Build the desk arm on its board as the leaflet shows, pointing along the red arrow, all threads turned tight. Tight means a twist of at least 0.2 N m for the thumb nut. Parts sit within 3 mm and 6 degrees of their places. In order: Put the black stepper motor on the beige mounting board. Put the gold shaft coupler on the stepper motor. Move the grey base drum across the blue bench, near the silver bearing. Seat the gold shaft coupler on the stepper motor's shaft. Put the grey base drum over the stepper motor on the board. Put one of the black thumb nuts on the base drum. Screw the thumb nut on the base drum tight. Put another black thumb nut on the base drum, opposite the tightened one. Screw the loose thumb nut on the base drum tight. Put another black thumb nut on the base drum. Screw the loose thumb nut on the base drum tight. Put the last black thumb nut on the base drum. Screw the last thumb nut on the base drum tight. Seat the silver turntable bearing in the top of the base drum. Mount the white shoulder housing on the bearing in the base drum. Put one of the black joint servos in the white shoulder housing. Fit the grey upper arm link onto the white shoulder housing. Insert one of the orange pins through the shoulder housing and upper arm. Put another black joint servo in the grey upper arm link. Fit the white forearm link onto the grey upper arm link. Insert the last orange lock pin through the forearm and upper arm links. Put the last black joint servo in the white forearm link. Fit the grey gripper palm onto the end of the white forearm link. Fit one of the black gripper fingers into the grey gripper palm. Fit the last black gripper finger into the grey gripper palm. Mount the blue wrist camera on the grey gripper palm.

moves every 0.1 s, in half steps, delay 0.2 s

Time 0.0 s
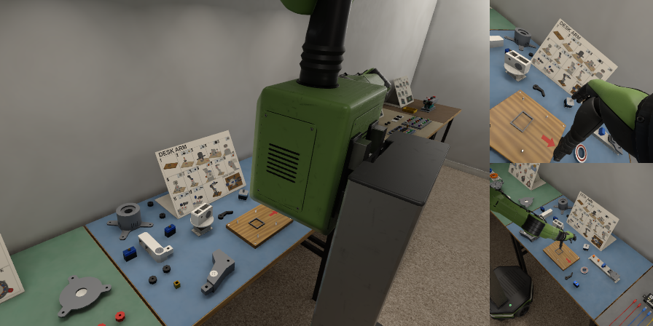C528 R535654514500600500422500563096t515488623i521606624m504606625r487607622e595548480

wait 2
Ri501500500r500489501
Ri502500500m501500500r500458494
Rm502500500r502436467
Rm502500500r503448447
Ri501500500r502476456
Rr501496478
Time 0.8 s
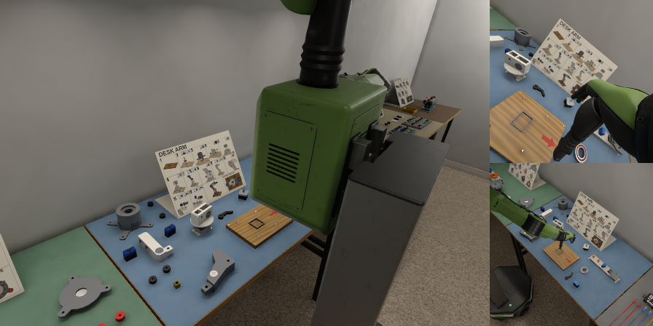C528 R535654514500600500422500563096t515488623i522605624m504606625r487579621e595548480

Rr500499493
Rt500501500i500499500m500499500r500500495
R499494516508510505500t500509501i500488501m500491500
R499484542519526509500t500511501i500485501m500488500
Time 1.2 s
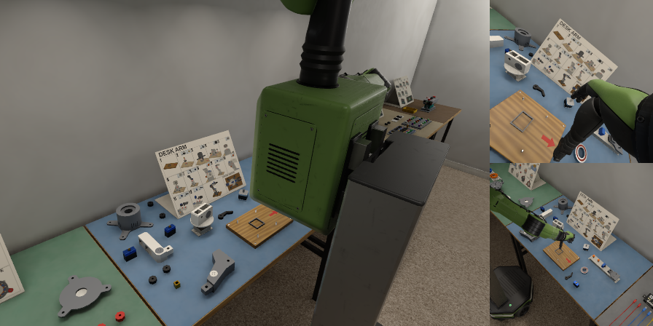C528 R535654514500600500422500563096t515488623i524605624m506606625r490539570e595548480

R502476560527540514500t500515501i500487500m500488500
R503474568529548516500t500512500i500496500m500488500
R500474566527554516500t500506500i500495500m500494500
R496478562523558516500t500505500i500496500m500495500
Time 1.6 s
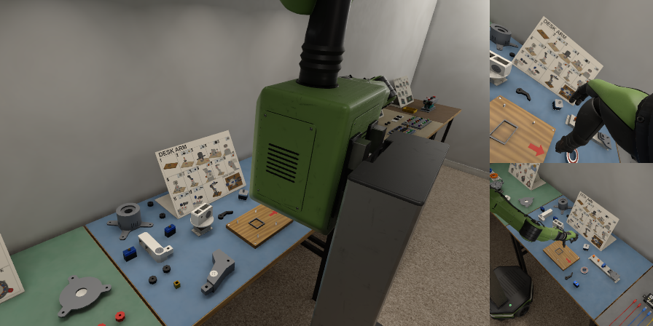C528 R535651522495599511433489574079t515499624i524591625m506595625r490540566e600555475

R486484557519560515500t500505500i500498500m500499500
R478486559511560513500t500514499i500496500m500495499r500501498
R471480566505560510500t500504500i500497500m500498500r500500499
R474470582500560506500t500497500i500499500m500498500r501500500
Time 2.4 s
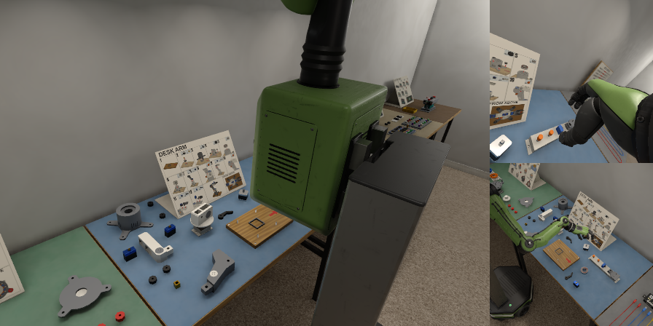C528 R530643548500595532505468595059t515511624i524584625m506585625r490540565e584599464

R507466569470540506500
R499468548465532508500
R496476526471522508500
hold
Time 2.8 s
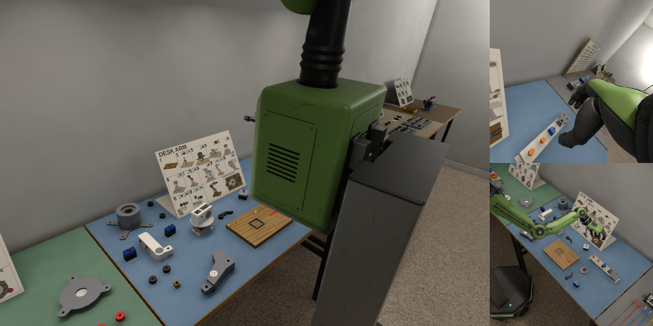C528 R531635568506599512540487591062t515508624i524585625m506585625r490540566e557596476

hold
hold
hold
hold
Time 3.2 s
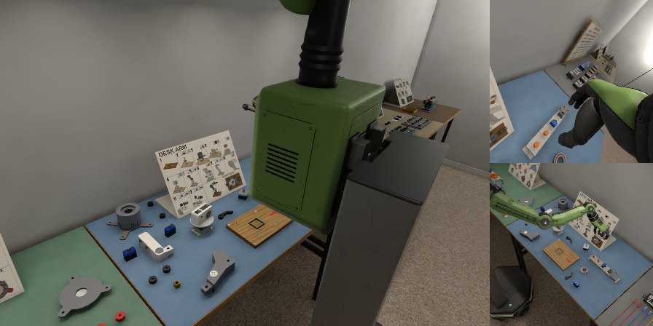C528 R530633571502600499549500587062t515508624i524585625m506585625r490540566e548589482

B499500502
B490500512
B477499530
R500496494 B462498548
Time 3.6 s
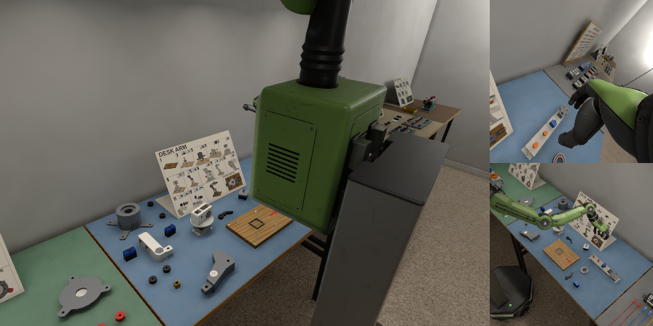C528 R530633571503600499549499587062t515508624i524585625m506585625r490540566e548589482

B455498558
R501494492 B453498557
B460498551
R498504506 B472499536
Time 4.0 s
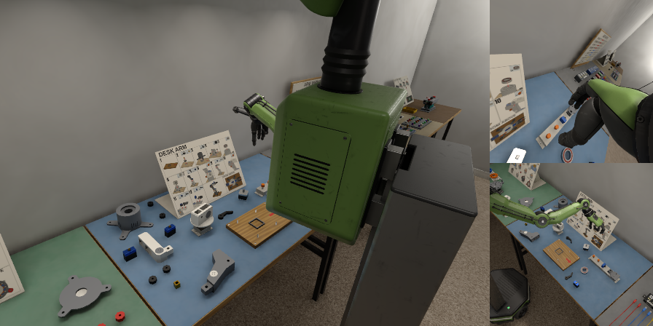C528 R516633562503600499539500592062t515508624i524585625m506585625r490540566e545589475

B488500516
R497506508
hold
hold
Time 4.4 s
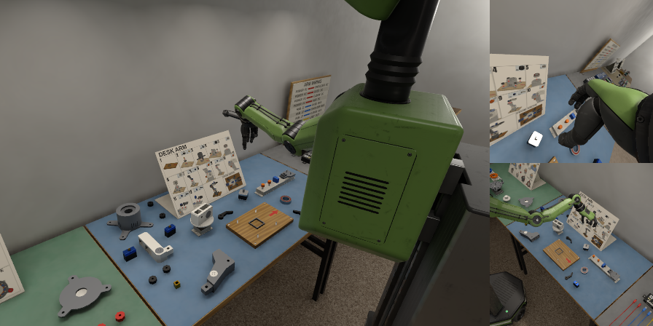C528 R506632551502600500528499596062t515508624i524585625m506585625r490540566e543589468

R502496496
hold
hold
hold
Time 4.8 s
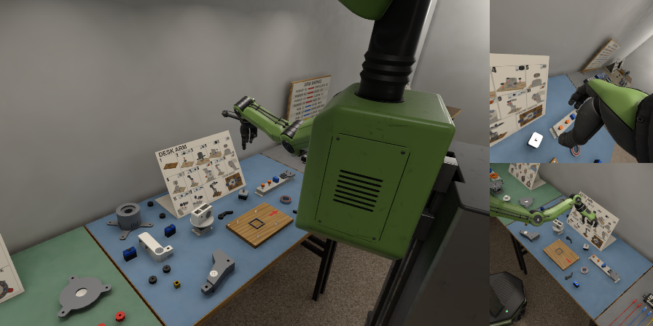C528 R506633552503600500529499596062t515508624i524585625m506585625r490540566e543589468

hold
hold
hold
R500502498
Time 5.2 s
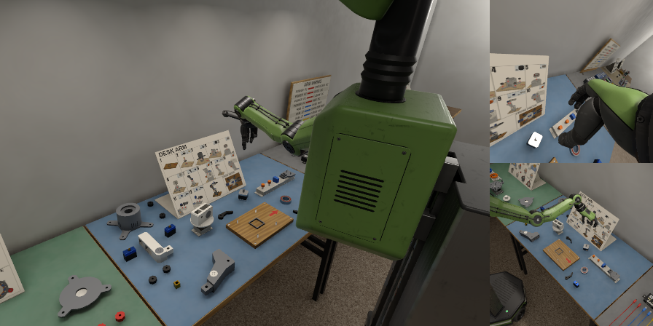C528 R506633552503600500529499596062t515508624i524585625m506585625r490540566e543589468

R500512500e500512500
R500524500e500524500
R500536500e500536500
R500544500e500542500
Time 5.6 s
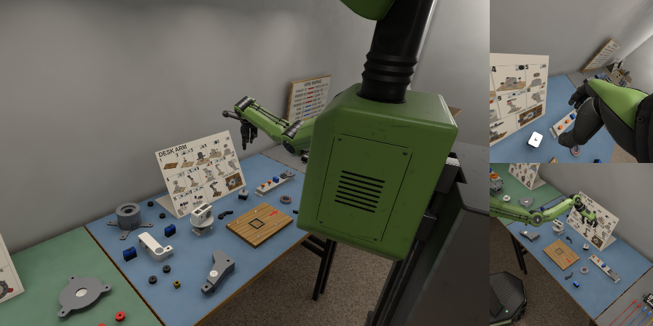C528 R506633552503600500529499596062t515508624i524585625m506585625r490540566e543590468

R500554500e500546498
R498552500e500546498
R498546500e500546500
R498544500e500546500
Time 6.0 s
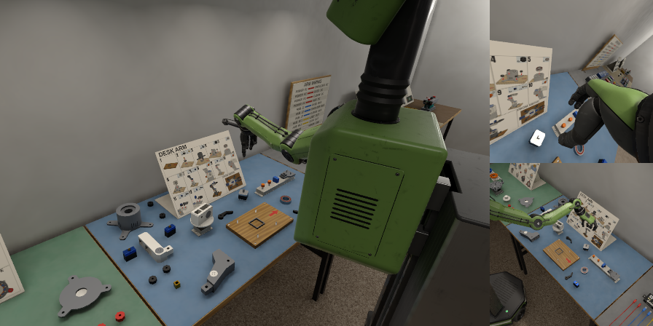C528 R506642552503600500529499596062t515508624i524585625m506585625r490540566e543598468

R500546500e500546500
R500546500e500546500
R500546498e500546500
R500544498e500546500
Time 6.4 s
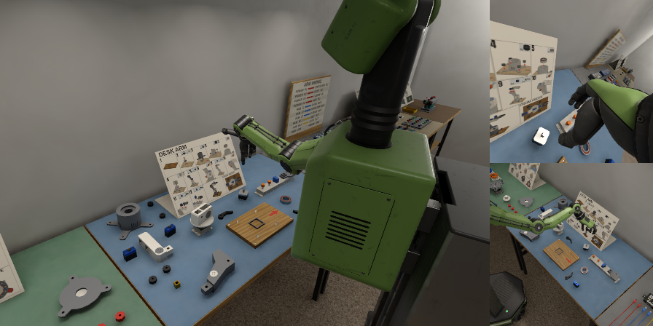C528 R506652552502600500529500596062t515508624i524585625m506585625r490540566e543607468

R500544500e500544500
R500544500e500544500
R500542500e500544500
R500542500e500544500
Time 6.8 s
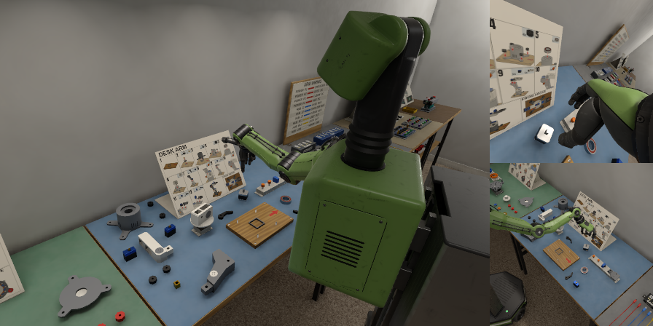C528 R506662551503600500529499596062t515508624i524585625m506585625r490540566e543617468

R500542500e500544500
R498544500e500544500
R498544500e500546500
R500540500e500546500
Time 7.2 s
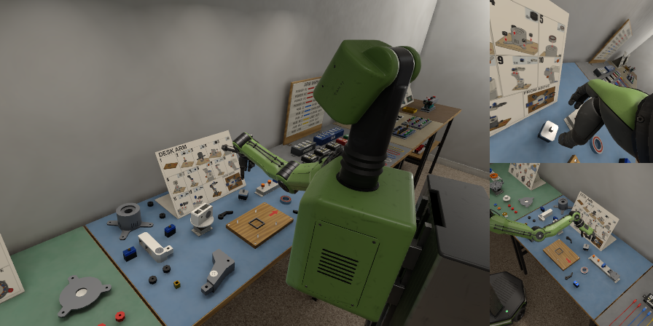C528 R506671552503600500529499596062t515508624i524585625m506585625r490540566e543626468

R500532500e502542502
R500520500e500526502
hold
hold
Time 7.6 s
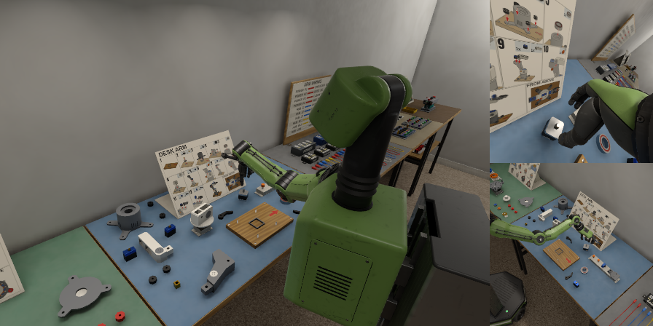C528 R506679552503600500529499596062t515508624i524585625m506585625r490540566e543635468

hold
R500502498
hold
R500508498
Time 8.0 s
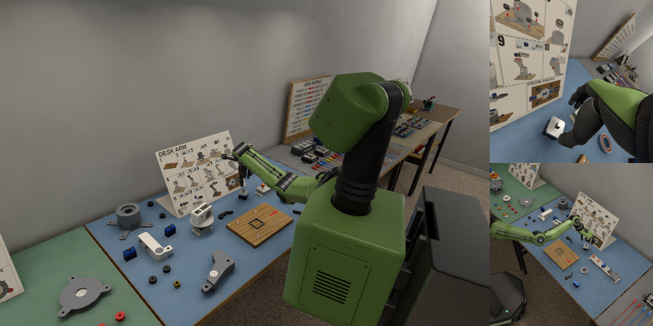C528 R506680552503600500529499596062t515508624i524585625m506585625r490540566e543636468

R500532498500498500500
R500556498500496502500
R500568500500494502500
R500566500500494502500
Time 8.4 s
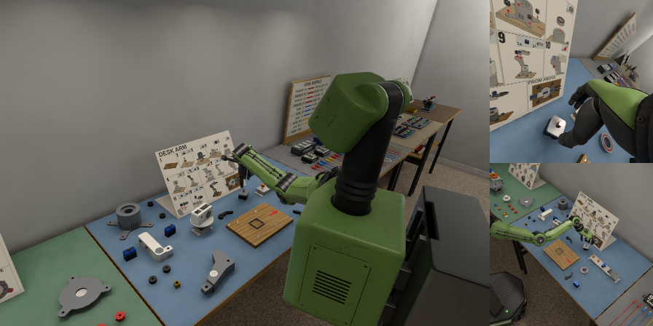C528 R506682551503600500528499596062t515508624i524585625m506585625r490540566e543637468

R500554498500496502500
R500538498502498502500
R500520498502498502500
hold
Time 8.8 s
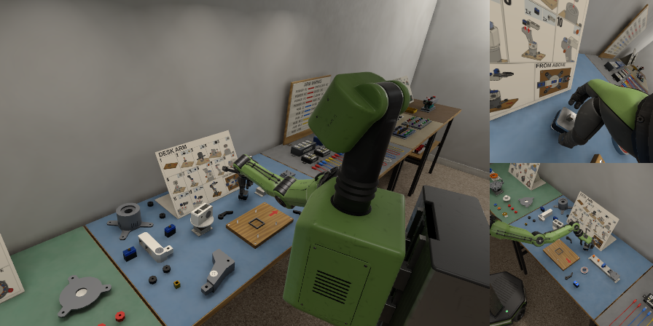C528 R506695551501600499525500597062t515508624i524585625m506585625r490540566e542639466

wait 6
Rt500502500i500499500m500499500
R502500502t500506500i500495500m500495500
R502500504
Rt500505500i500495500m500495500
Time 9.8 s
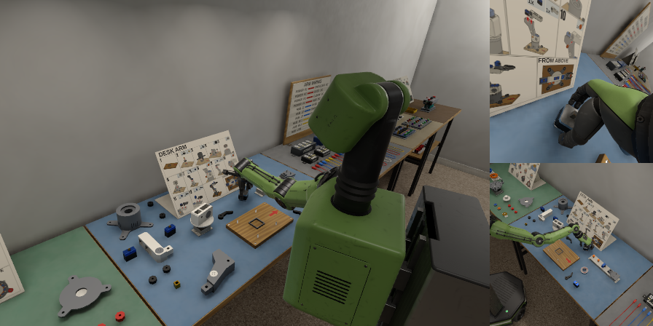C528 R506698551500600500524500597062t515508624i524585625m506585625r490540566e542640466

Rt500504500i500495500m500495500
Rt500504500i500495500m500495500
R502500500t500504500i500495500m500495500
Rt500504500i500495500m500495500
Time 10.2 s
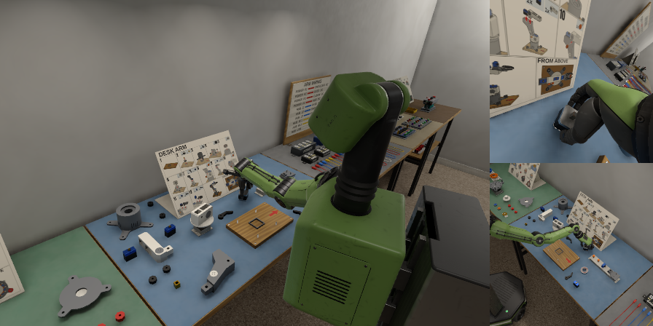C528 R506698552500600500524500597049t515515624i524579625m506579625r490540566e542640466

Rt500504500i500495500m500495500
Rt500499500i500495500m500495500
Ri500498500m501500500
Rt500511498i500496499m500496498r500500499
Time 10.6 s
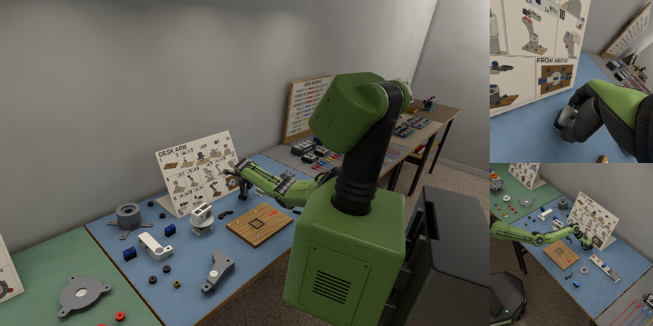C528 R506698552500600500524500597041t515517624i524573625m506573625r490540566e542640466

R500500498t501523495i499492498m500492497r500500497
Rt502531492i499488497m499487496
Ri498487497r500500497
Ri498486496m500486495r500500497
hold
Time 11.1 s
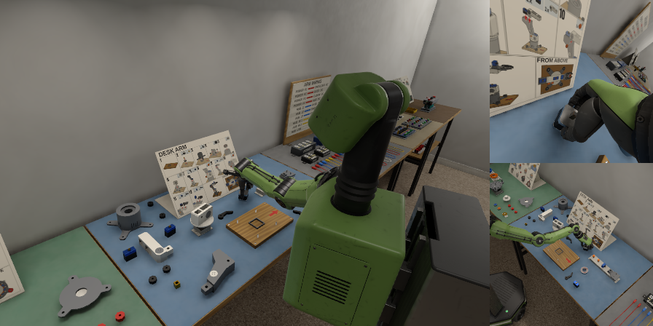C528 R506698552500600500524500597037t515520624i524571625m506571625r490540564e542640466

R502490498500502500500r500500497
R502476496500508500500m499486496r500501497
R507468490498516500500
R513472479496524502500i499486497r500501497
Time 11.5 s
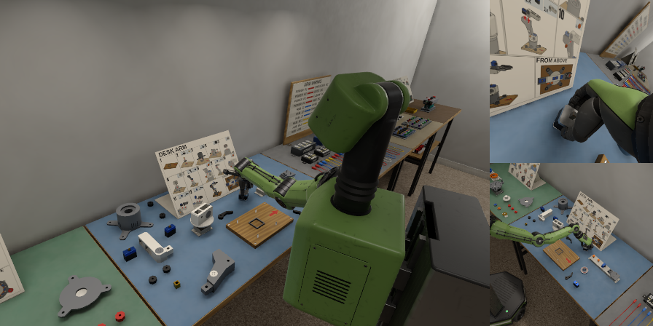C528 R507697552501600500525500597036t515520624i523571625m507571625r490540560e542640466

R522480469496532502500
R524484466496536502500
R527482464496536500500r500501499
R527482460496536500500
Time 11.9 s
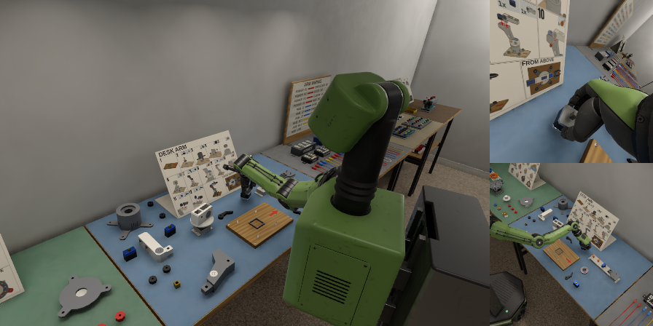C528 R510693547499600498542502591036t515520624i524571625m506571625r490542557e545641466

R527482458498538498500
R527482456500538498500
R529480456500538498500
R529480456502538496500
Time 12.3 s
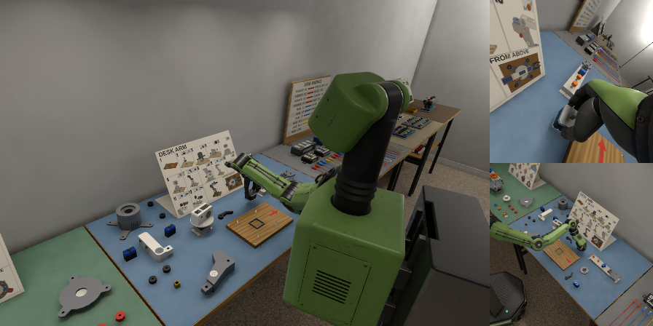C528 R515689539499600497565503576036t515520624i524571625m506571625r490542556e548643465

R529480456502536496500
R527480458504534494500
R520484467502526496500
R511490483
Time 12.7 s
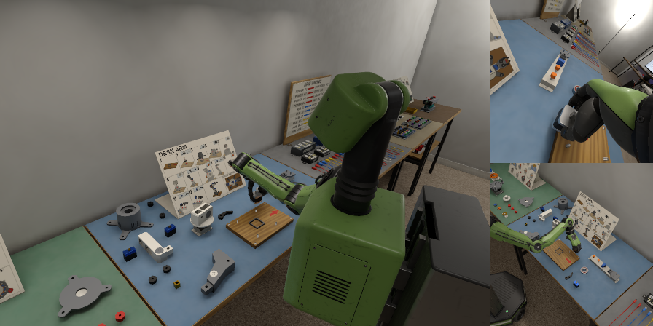C528 R521686530501600499582500557036t515520624i524571625m506571625r490542556e552645464

hold
hold
R500498500500500500500
B496500503
B486500512
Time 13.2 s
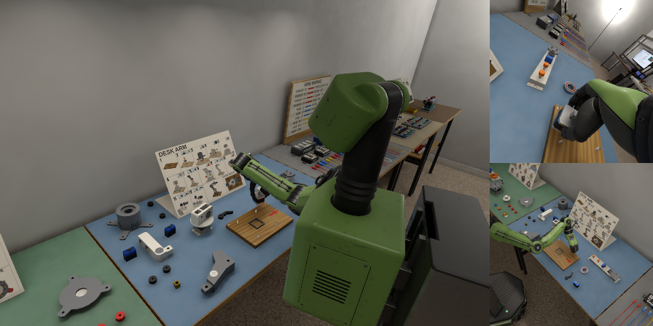C528 R523684527502600500587498550036t515520624i524571625m506571625r490542556e553646464

B470499525
R502494496 B456498540
B445497549
B440497552
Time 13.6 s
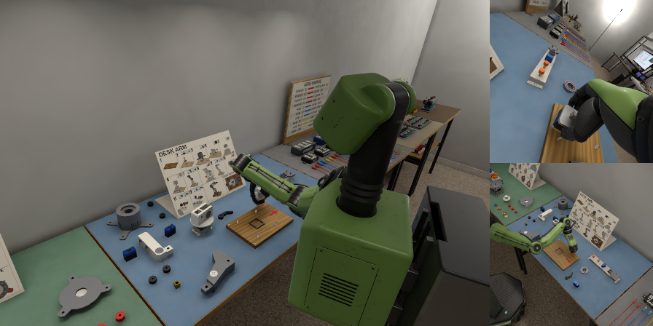C528 R523685524503600500585498552036t515520624i524571625m506571625r490542556e555646461

R500498498 B439497551
B444497548
B453498540
B466499528
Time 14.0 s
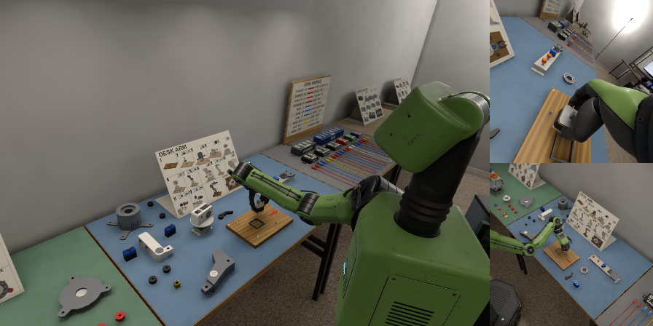C528 R521684508502600500577498563036t515520624i524571625m506571625r490542556e562646451

R496500502 B482499514
R498500504
hold
hold
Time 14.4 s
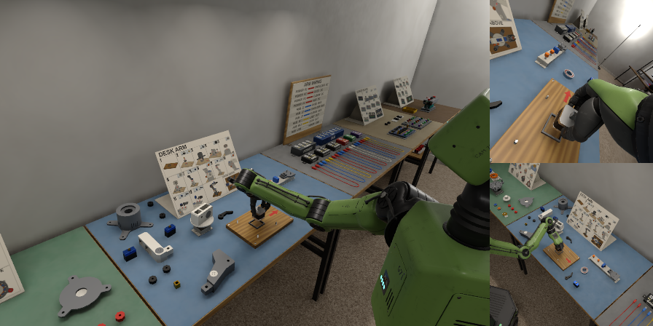C528 R521684498502600501571498570036t515520624i524571625m506571625r490542556e566646445

hold
R502496498
hold
hold
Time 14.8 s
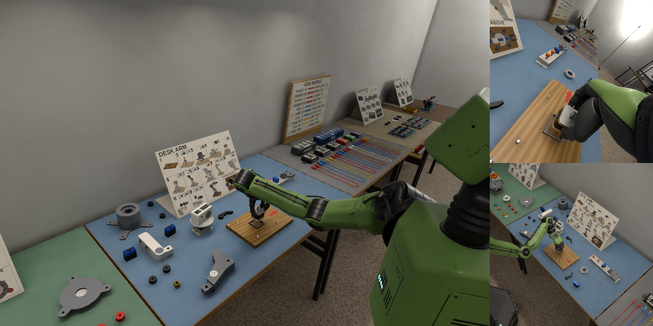C528 R521684499502600501571498570036t515520624i524571625m506571625r490542556e566646445

hold
hold
R498508498
R494520500498498502500
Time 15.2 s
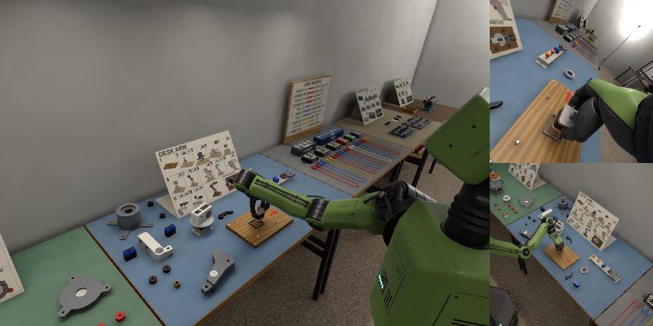C528 R521685499502600500571498570036t515520624i524571625m506571625r490542556e566646445

R494526500
R498522500
R500512498
hold
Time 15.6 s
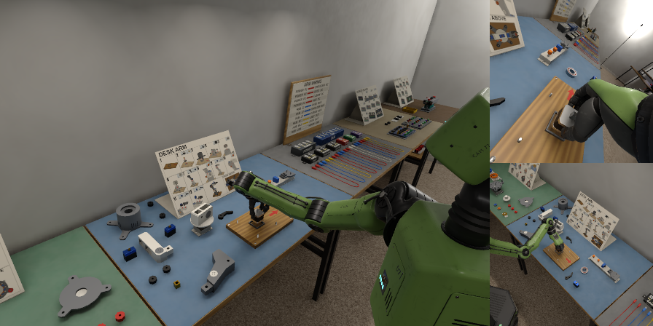C528 R520688499501600499571499571036t515520624i524571625m506571625r490542556e566646444

hold
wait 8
R498498500
R498500500500502500500
R500502500
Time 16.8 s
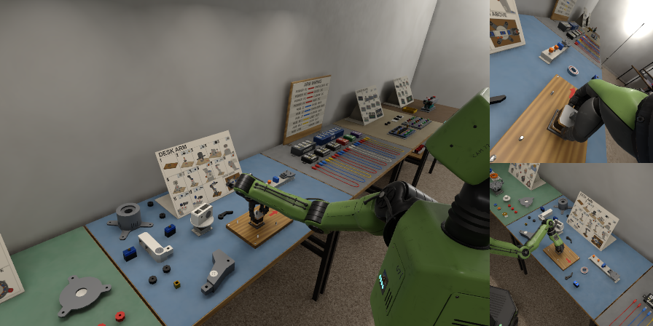C528 R520690499501600499571500571036t515520624i524571625m506571625r490542556e566647444

R500502498
R500502498
R500502498
R500502500
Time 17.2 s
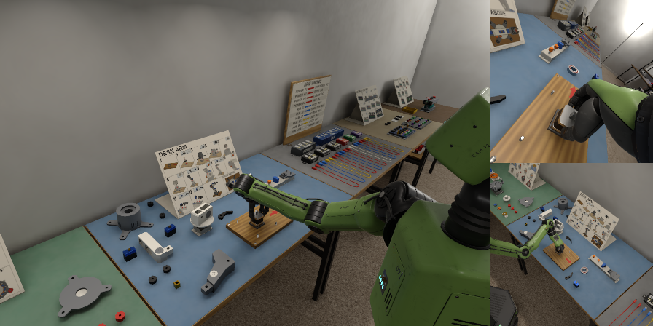C528 R520691499501600499571500570036t515520624i524571625m506571625r490542556e566647444

R500502500500500500500
R500502500
R500502500
R500504498
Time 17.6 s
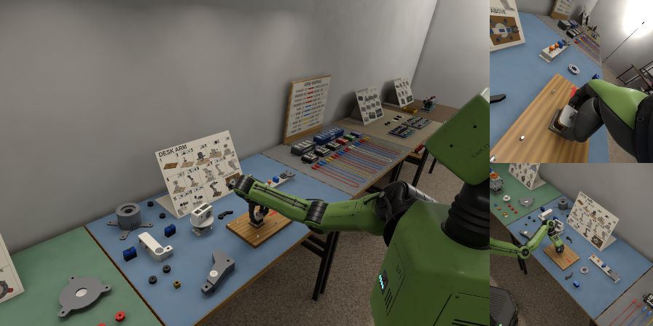C528 R520692499501600499571500570036t515520624i524571625m506571625r490542556e566647444

R498510498
R498510500
R498510500500500500500
hold
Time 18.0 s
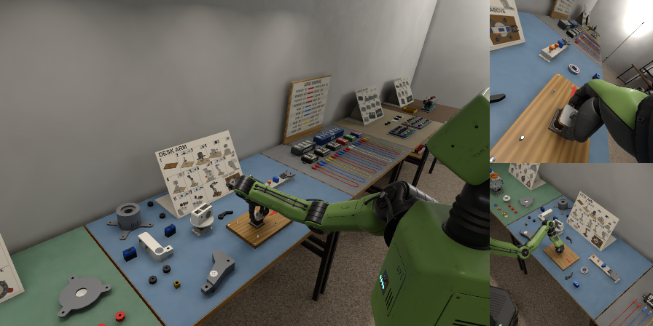C528 R520693499500600499571500570036t515520624i524571625m506571625r490542556e566647443

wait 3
Rt502515497i499493498m500493497
Rt500499500i500499500m500499500
Rt500498500i500502500m500501500
Rt500498500i500503500m500503500
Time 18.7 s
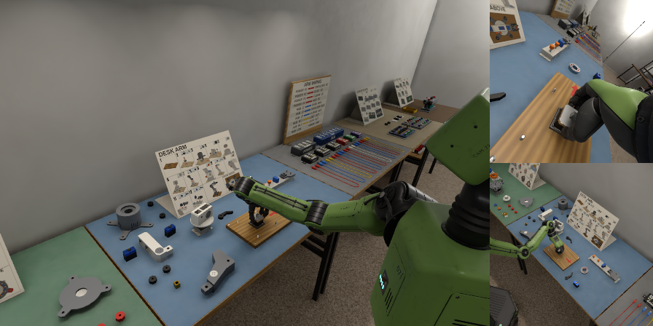C528 R520693499500600499571500570037t515520624i523571625m506572625r490542556e566648443

Rt500497500i500504500m500504500
Rt500494500i500508500m500508500r500499502
Rt500493500i500508500m500508500r500499505
Rt501496500r500499505
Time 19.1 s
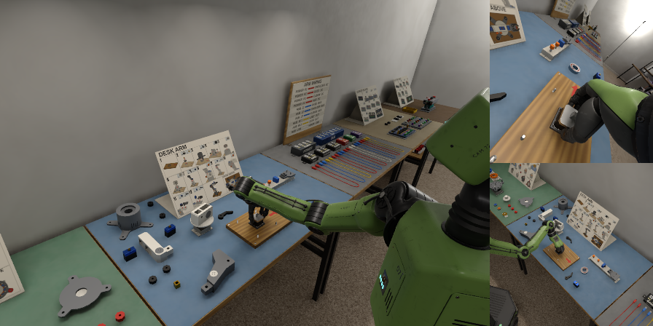C528 R520693499500600499571500570044t514516624i524575625m506575625r490542556e566648443

Rr500499506
Rr500499505
R500494498r500499504
R500484500
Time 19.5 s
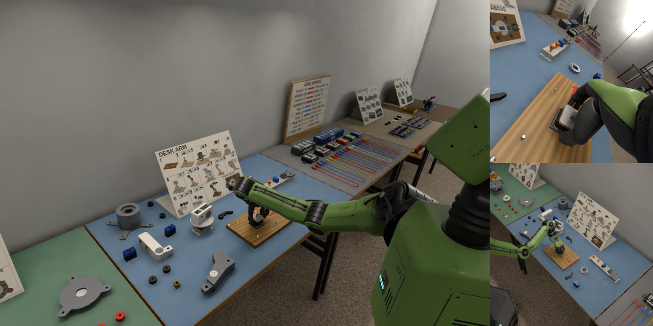C528 R520693499500600499571501570056t515511624i524582625m506582625r490541563e565648443

R500476500r500500501
R500472502
R500472500500502500500
R498472500
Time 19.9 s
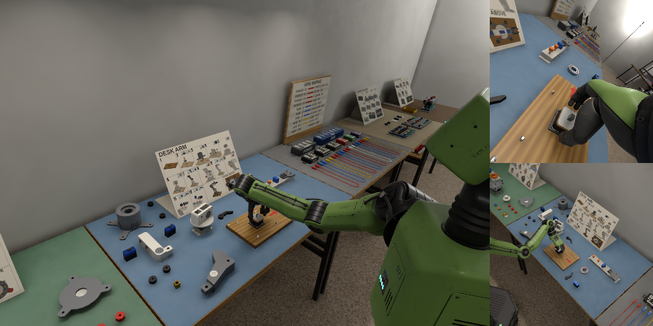C528 R520690499501600499571500570056t515511624i524582625m506582625r490540566e565647444

R498478500
R500488500500500500500
hold
hold
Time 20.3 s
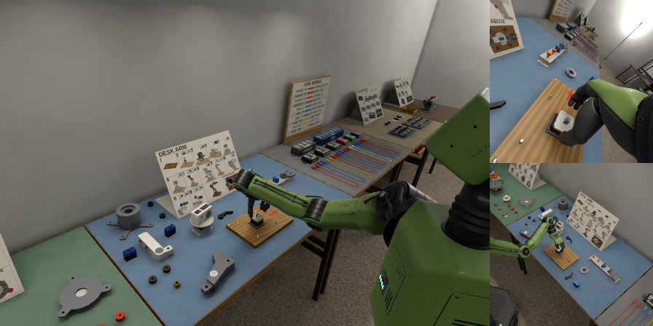C528 R519685499501600500572500569056t515511624i524582625m506582625r490540566e565645445

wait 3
R502502500
hold
R502500500500500500500
hold
hold
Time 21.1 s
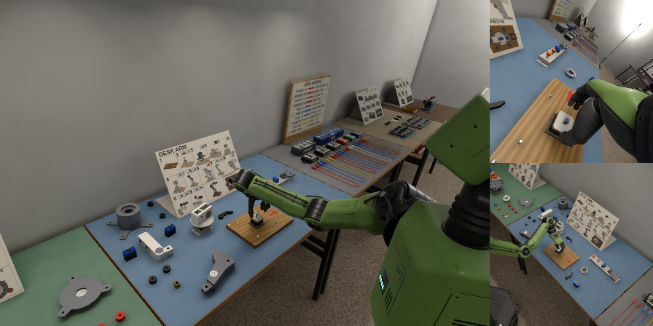C528 R520685499501600500572499569056t515511624i524582625m506582625r490540566e565645445

hold
Rt500498501i499504501m500495498
Rt500491501i497511501m499482489
Rt500483500i494518500m499468472
Rt500480498i494519497m500468460
Ri495512497m502480462
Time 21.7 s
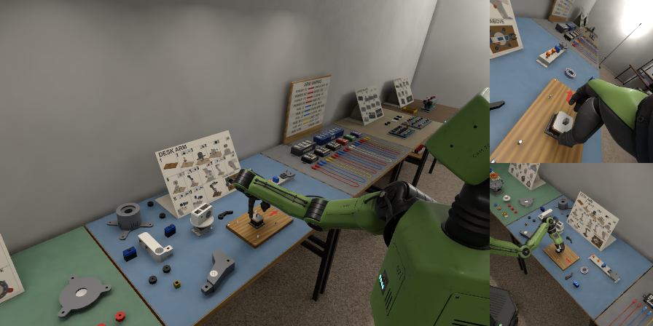C528 R520685499501600500572499569059t515506625i522590627m505570619r490540566e565645445

hold
Rm500499491
Ri499503499m500500497
hold
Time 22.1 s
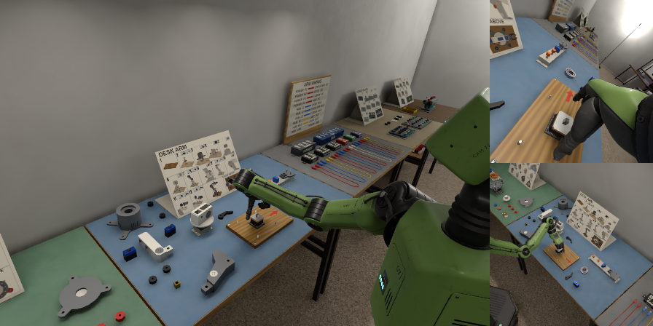C528 R520685499501600500572499569070t515488623i516603625m506543577r490540566e565645445

hold
hold
R482494497498484502500t500508501i500496501
R464490496496468502500t500516501i500489501
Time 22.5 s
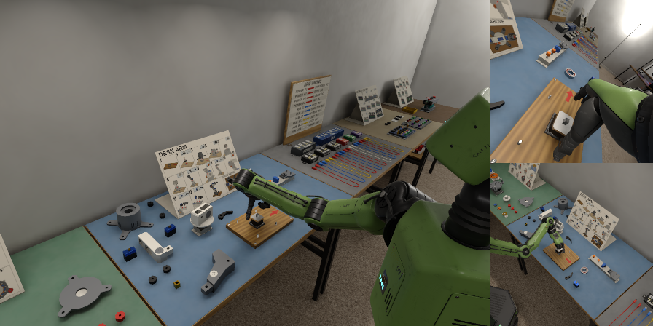C528 R520685499501600500572499569071t515488623i515605624m506544575r490540566e565645445

R450492495494456502500t500515501i500489501
R446496494494450502500t500512500i500487500
R442498494498446500500t500513500i500487500
R442496492500444500500t500514500i500487500
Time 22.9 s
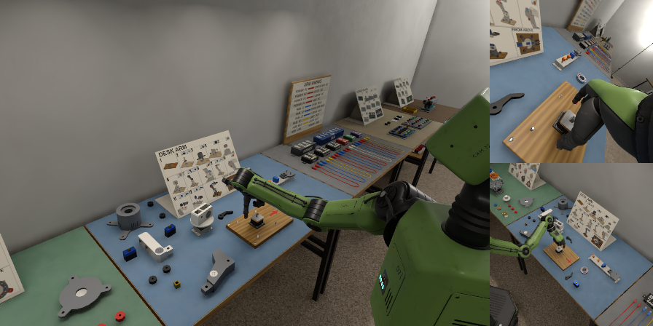C528 R513684499501600497554502584051t515503624i515594625m506544575r490540566e564646444

R445496490502444500500t500513500i500487500
R445496488504446498500t500500499i500498500
R447494488504450498500t500506499i500492499m500500498r500500499
R453494491506456498500t500499500i500497500m500500499r500500501
